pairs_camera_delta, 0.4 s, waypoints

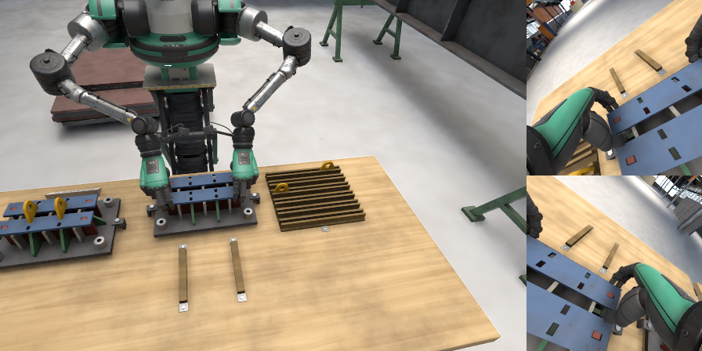R -284 69 939, 6 72 69, 19 67 -72, 51, tips 15 13 124, 25 78 125, 6 79 125, -10 43 56, -22 41 51. L -82 48 974, -14 74 66, -19 -67 72, 51, tips 15 -13 124, 24 -79 125, 7 -80 126, -10 -43 56, -22 -41 51. Base. Camera 794, 4 -73 -68

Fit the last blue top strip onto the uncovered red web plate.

R: position x=+3 y=-44 z=-41 rotation rx=+0.4 ry=-0.7 rz=+0.0 grip=+3 thumb thumb_x=+0 thumb_y=+0 thumb_z=+0 index index_x=+0 index_y=+1 index_z=+0 middle middle_x=+0 middle_y=+1 middle_z=+0 ring ring_x=+0 ring_y=-1 ring_z=+2 little little_x=+1 little_y=-1 little_z=+1 | L: position x=+3 y=-44 z=-41 grip=+1 thumb thumb_x=+0 thumb_y=+0 thumb_z=+0 index index_x=+0 index_y=-1 index_z=+0 middle middle_x=+0 middle_y=+0 middle_z=+0 ring ring_x=+0 ring_y=+3 ring_z=+8 little little_x=+0 little_y=+1 little_z=+3 | base forward=+1 left=+0 turn_left=+0.0
